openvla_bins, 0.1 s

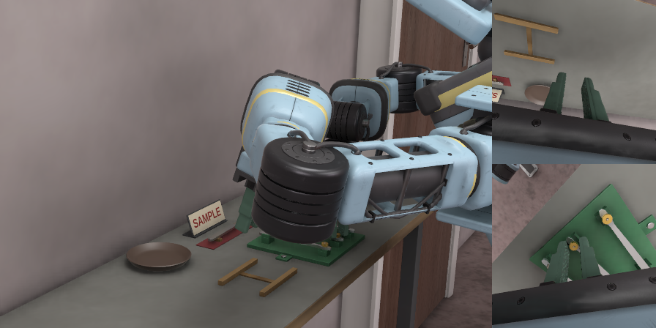R 171 123 1535, -2 96 27, -86 12 -49, 17. L 4 88 1270, -29 88 36, -50 18 -85, 24. Base. Camera 570, 3 -96 -27

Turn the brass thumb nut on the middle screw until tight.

128 128 128 129 86 116 38 128 128 128 128 128 128 55 128 128 128
